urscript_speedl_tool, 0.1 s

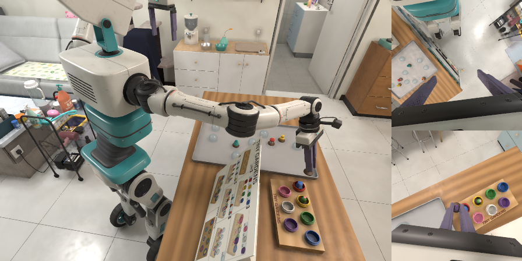R 450 650 574, 24 94 -24, -71 0 -71, 17. L -159 313 1140, 0 100 0, -77 0 64, 128. Base. Camera 781, 0 63 78, 100 0 0

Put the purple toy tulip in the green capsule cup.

speedl(in_tool([0.139, 0.200, 0.047, -0.27, 0.00, 0.61]), a=5) # right
rq_move(239) # right
speedl(in_tool([0.000, 0.000, 0.000, 0.00, 0.00, 0.00]), a=5) # left
rq_move(0) # left
set_base([0.000, 0.000, 0.00])
